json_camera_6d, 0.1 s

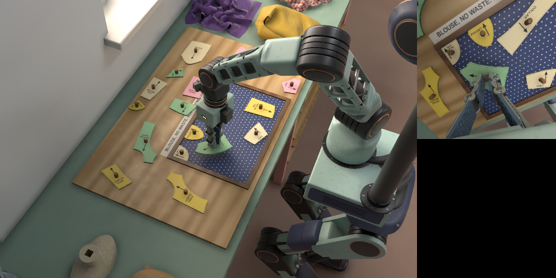R 18 4 1435, 0 61 80, 63 -62 47, 11. Base. Camera 1220, 0 -60 -80
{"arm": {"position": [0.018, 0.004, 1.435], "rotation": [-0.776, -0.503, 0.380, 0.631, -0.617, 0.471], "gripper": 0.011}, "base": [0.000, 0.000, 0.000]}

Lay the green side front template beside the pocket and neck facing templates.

{"arm": {"position": [0.014, 0.001, 1.440], "rotation": [-0.411, -0.729, 0.548, 0.911, -0.327, 0.250], "gripper": 0.000}, "base": [0.000, 0.000, 0.000]}
